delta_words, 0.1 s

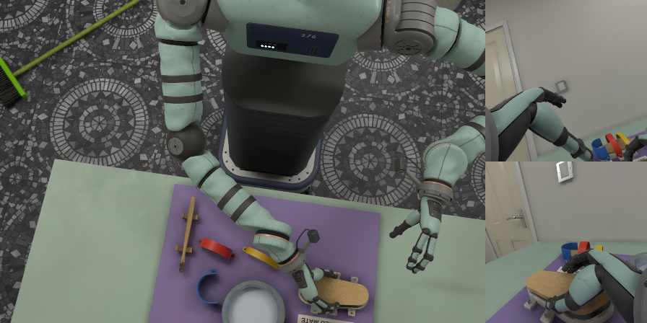R 210 1122 12, 81 58 -11, -6 -11 -99, 53, tips 13 5 105, 18 69 105, 3 73 106. L 320 949 91, -51 57 -64, -8 71 70, 81, tips 13 10 103, 18 -89 104, 3 -89 105. Base. Camera 1170, 0 96 28, 100 0 0

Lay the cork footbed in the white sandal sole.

R down 1 near 1 cw 1 close 15t500503500i500500500m501496499 L right 0 B500500500
